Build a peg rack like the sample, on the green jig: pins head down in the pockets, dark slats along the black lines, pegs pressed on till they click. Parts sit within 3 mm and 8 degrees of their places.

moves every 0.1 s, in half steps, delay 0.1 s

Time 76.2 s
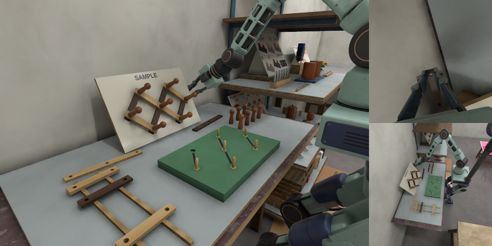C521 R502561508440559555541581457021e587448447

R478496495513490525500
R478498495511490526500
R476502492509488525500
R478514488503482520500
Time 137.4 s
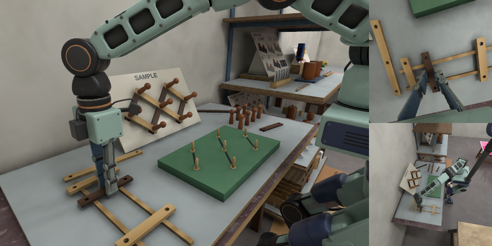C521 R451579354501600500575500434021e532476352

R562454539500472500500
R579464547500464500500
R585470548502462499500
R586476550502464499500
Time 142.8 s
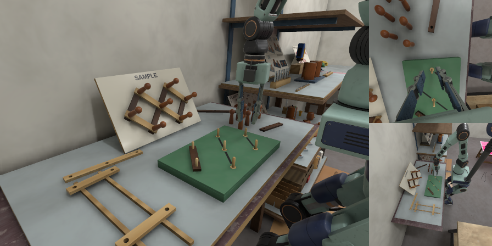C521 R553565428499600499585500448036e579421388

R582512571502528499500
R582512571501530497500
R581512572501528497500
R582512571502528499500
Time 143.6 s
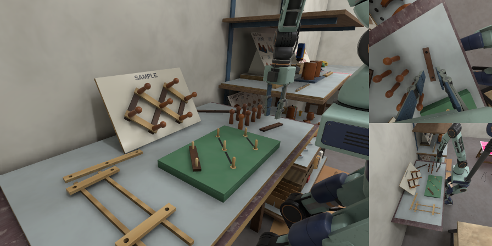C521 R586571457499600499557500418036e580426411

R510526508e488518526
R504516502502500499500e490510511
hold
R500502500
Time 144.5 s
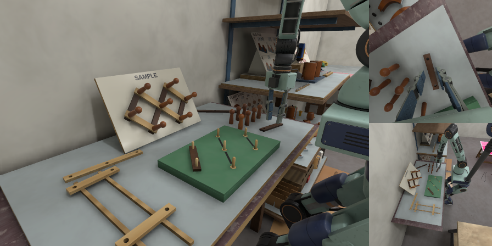C521 R588576459500600500555500417036e578430418

R501530497
R499516498
R499506498
hold
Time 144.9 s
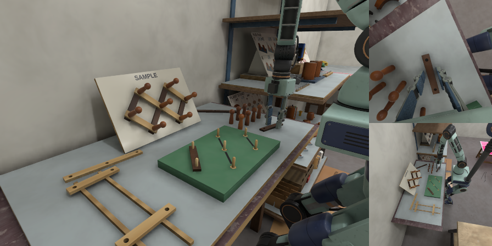C521 R588582458500600500555500417036e578432423

hold
R500500500500500500464
hold
hold
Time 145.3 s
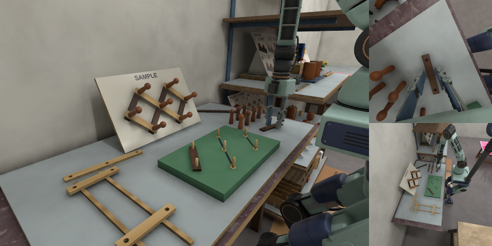C521 R588582459500600500555500416031e578433423

hold
hold
hold
R499496498
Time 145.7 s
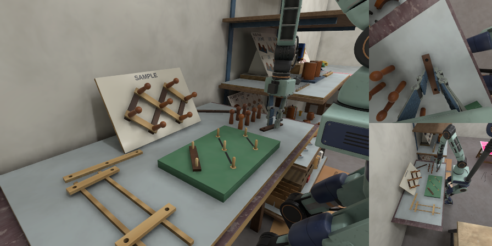C521 R588582459500600500555500416021e578433423

R493478493500494500500
R484458482500484500500
R472452466500474500500
R461458456500468500500
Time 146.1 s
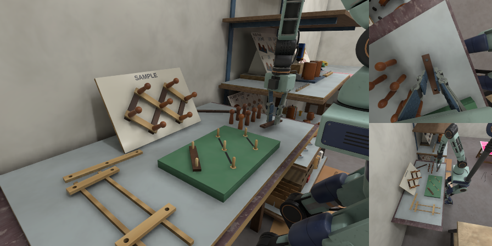C521 R586576456500600500562500421021e578429418

R456466449499464498500
R454470446499464498500
R453474444498464501500
R453476444498464501500
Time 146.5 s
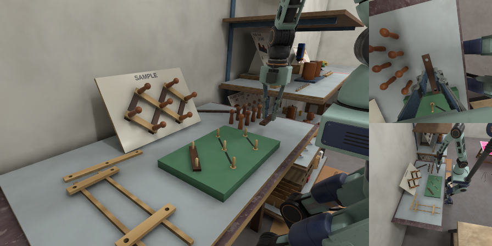C521 R577568445500600501580500440021e581423403

R453476444498464501500
R453474444498464501500
R453476444498464501500
R453476444498464501500
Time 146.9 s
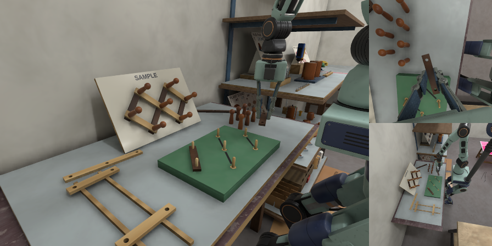C521 R567563433500600500593500464021e587419393

R453478444500464500500
R452484443499464498500
R451494441497462499500
R454506446498466501500
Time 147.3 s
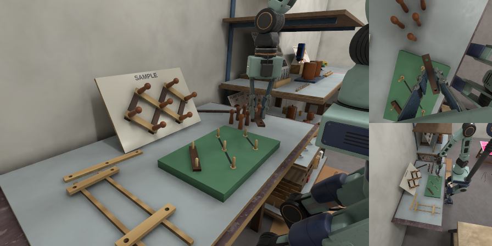C521 R557559421501600501600499491021e592417387

R469524463498478501500
R486536481498490501500
R496530493
R499516498
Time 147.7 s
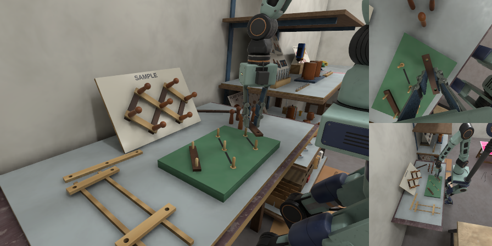C521 R551565414501600500600499506021e585419385

R500508500
hold
hold
hold
R499506498
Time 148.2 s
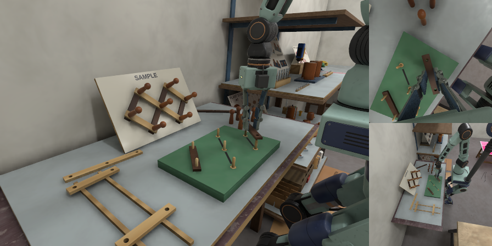C521 R551566414500600500600500505021e583420386

R499512498500498500500
R499516498
R500518500
hold
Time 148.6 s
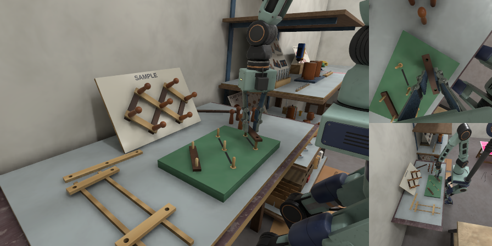C521 R551568413500600500600500506021e580421387

hold
R500500500
hold
R500504500
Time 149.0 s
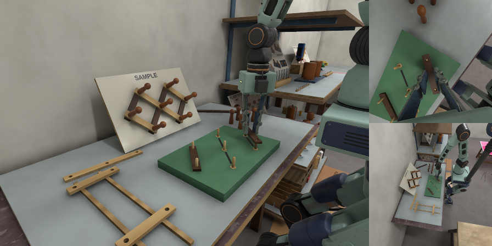C521 R550570413500600500600500506021e579421387

R500516500
R500530500
R500528500
R500520500
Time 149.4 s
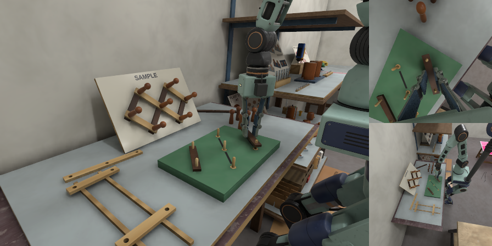C521 R550573413501600500600499506021e575423389

hold
R500502500
hold
hold
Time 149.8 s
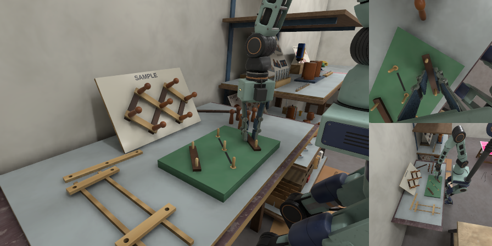C521 R550576413500600500600500506021e572424391

R500502500500500500515
hold
hold
hold
hold
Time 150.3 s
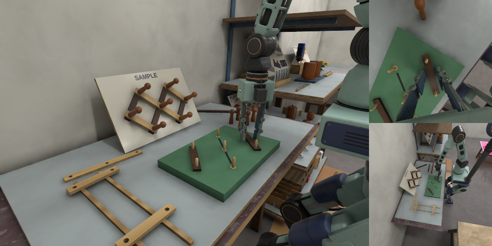C521 R550576413500600500600500506036e572425391

hold
R500482500
R500452500
R497432514500494500500
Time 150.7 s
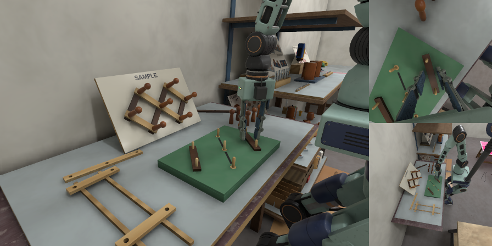C521 R550573413500600500600500506036e574424390

R491434539500482500500
R489450566500472500500
R488472583500466500500
R485490592501462497500
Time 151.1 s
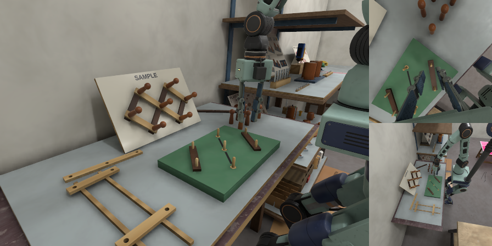C521 R549561423499600500598501521036e586419388

R485502592501460497500e457520537
R486506594502460499500e459522540
R486506594501462502500e466522547
R485506592501462502500
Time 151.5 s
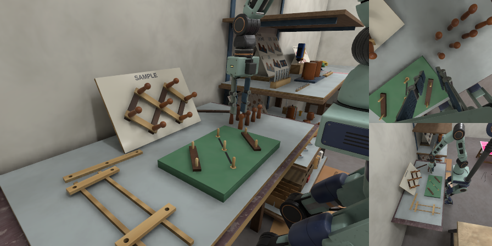C521 R546561443500600500587500548036e578423396

R485506592502460499500
R485506589502460499500
R485506592501462502500
R486506591501462502500
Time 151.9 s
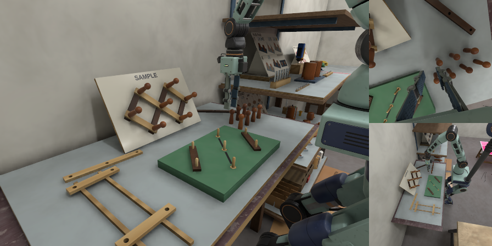C521 R543562463501600499569500572036e572429409

R485506592501460502500
R485506592501460502500
R485506592501462502500
R485508592503462501500
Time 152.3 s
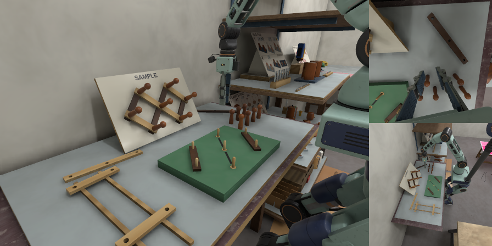C521 R540563483500600499546501589036e570436422

R484512591503460501500
R485520589501462502500
R488530586501462502500
R489542568501468502500
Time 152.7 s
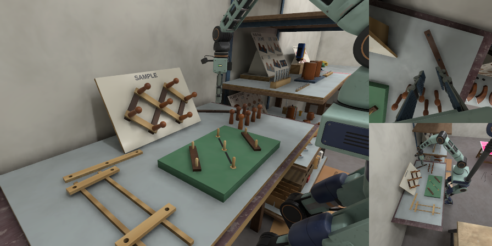C521 R536566503500600499518501598036e568447436

R492550540503480501500
R496544517503492501500
R499528503
R500514500
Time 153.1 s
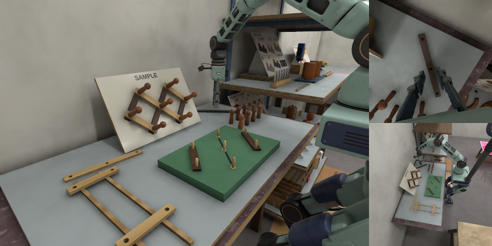C521 R535575511501600500505500600036e567458445

hold
hold
R500500500
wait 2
R504514500
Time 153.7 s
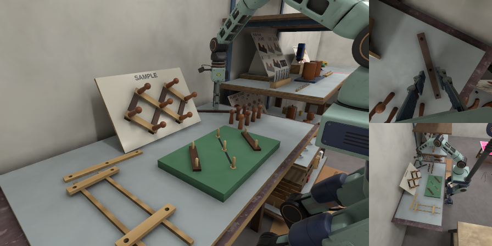C521 R535577511500600500505500600036e567459445

R508526502500502500500
R507524500
R503512501
R500506500
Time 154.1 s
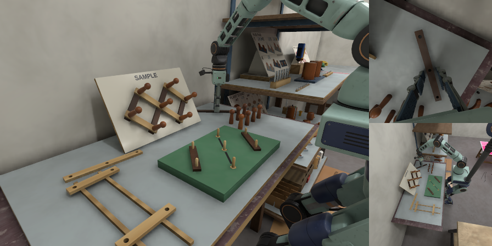C521 R536580511500600500506500600036e567461446

hold
hold
hold
R500500500500500500464
hold
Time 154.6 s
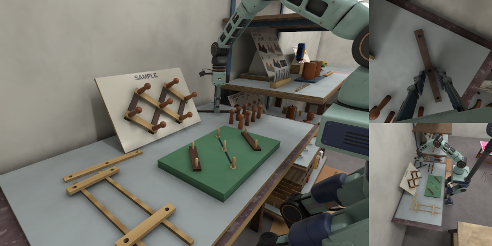C521 R536581511500600500506500600036e567461446

hold
hold
hold
hold
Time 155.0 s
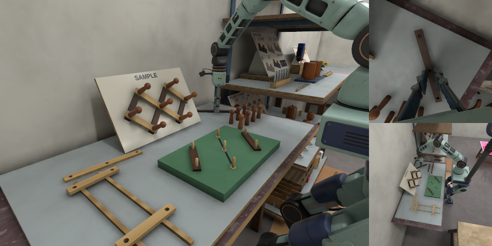C521 R536581511500600500506500600021e567461446

R500484500
R500454500e501476483
R499426494500504500500
R498408482500508500500
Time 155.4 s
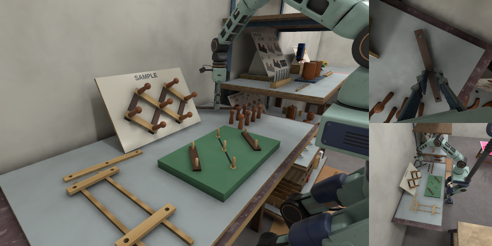C521 R536575511500600500507500600021e567459445

R497408462500516500500
R495422432499528498500
R493442410499536498500
R491458399497538499500
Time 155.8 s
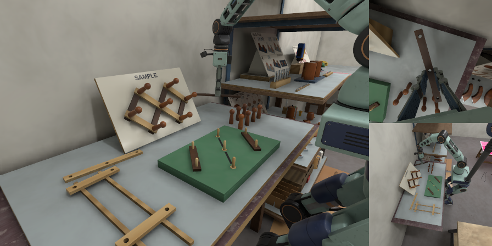C521 R536557500500600501523499597021e570445434

R491466395497538499500
R490468393497538499500
R491470395499536498500
R491470392497538499500
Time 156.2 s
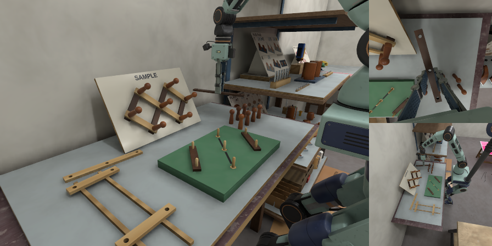C521 R533549477499600501549499587021e572432417

R491470392497538499500
R491470392499538498500
R491470392499538498500
R491470395497536499500
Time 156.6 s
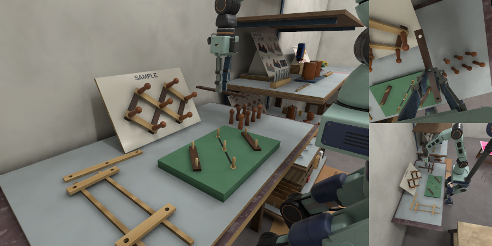C521 R532543454500600501571499570021e578424401

R490470393497536499500
R490470393497538499500
R490470393497538499500
R491470392497538499500
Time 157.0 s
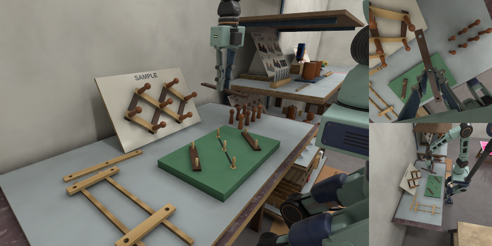C521 R529537431500600501588500548021e588419390

R491472392497538499500
R490478390497538499500
R492496394497536499500
R493524403497536499500
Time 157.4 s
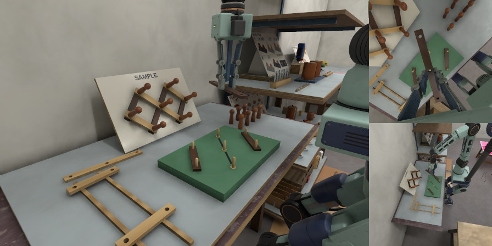C521 R527531408500600501598500521021e597416385

R493558429498528501500
R498590466
R499604491
R499606503
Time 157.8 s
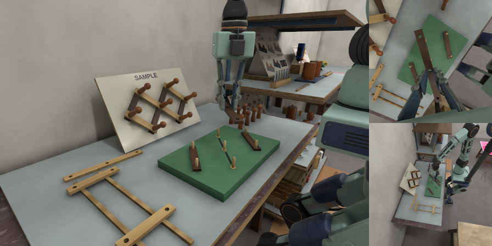C521 R526546395501600500600499506021e592417382

R499594503
R501572502
R501548502
R501528502
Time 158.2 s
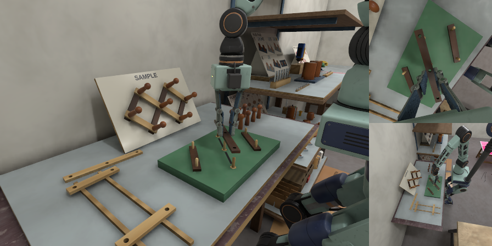C521 R526564395500600500600500506021e576422382

R501514502500502500500
hold
hold
hold
R501504502503500501500
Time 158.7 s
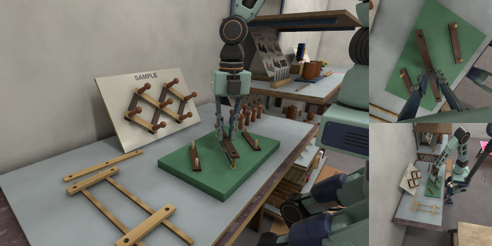C521 R526567395500600499600500506021e573424383

R503508501
R503514501502500499500
R501516502
hold
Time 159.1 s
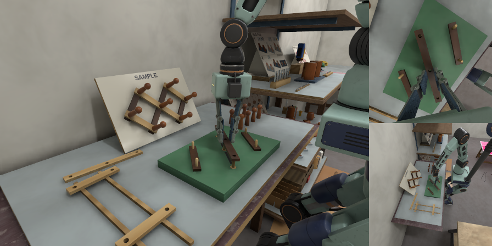C521 R527569396500600501600500505021e571425382

R500502500
hold
hold
R500518500
R500532500
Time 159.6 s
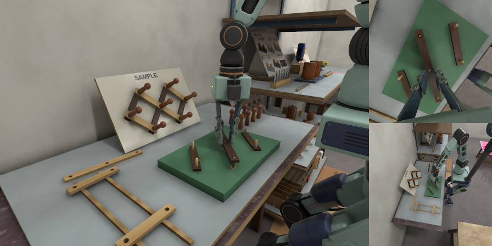C521 R527570396500600501600500505021e570425382

R500530500
R500518500
R500510500
hold
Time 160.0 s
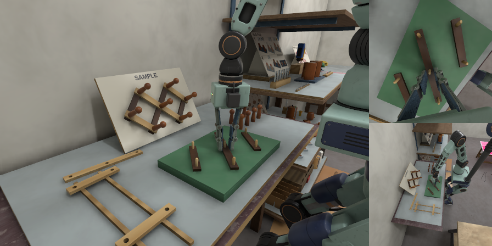C521 R527575396500600501600500505021e565428383

hold
R500502500500500500515
hold
hold
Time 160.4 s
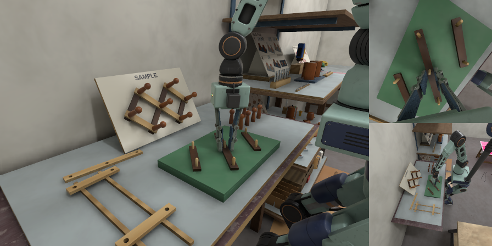C521 R527576396500600501600500505023e565428383

hold
hold
hold
R500486500
R500458500
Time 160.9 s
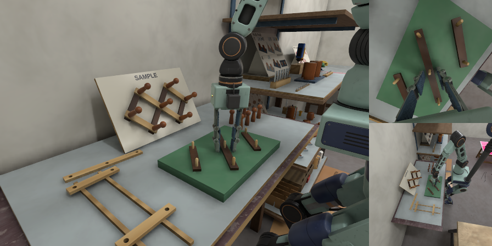C521 R527576396500600501600500505036e565428383

R496430498
R488412496500504500500
R464420487500510500500
R433450476500518500500
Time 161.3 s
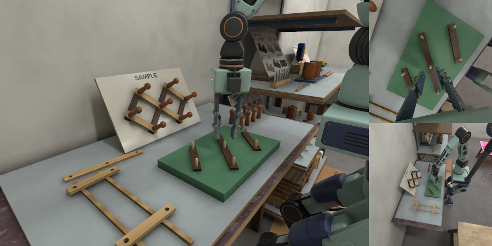C521 R526562395500600501600500504036e576422382

R409480467501522497500
R399502464501524497500
R398512462500526500500
R399518464499526503500
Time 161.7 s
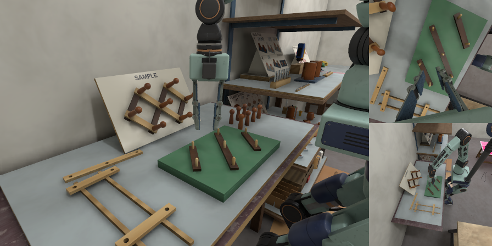C521 R508556389501600501599499489036e570425378

R399518464499526503500e431548470
R401518466498526501500e433554469
R402518465499524503500
R402520465499524503500
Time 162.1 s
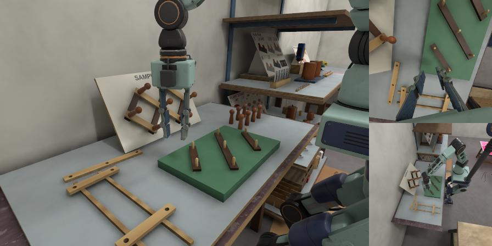C521 R487559382502600501595499470036e554436371

R399518464499526503500
R401520466499524503500
R402520465499524503500
R401520466499524503500
